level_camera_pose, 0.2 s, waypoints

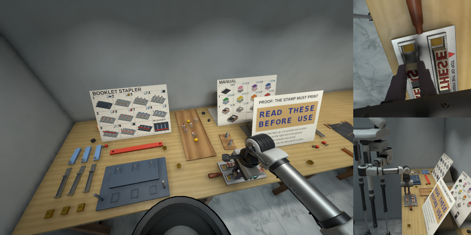R 271 570 232, 0 100 -1, -17 1 98, 19. Base. Camera 1423, 0 69 73, 100 0 0
R568642308500600499483501598019 B500500500

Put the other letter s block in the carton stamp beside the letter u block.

R568645308500600500483500598000
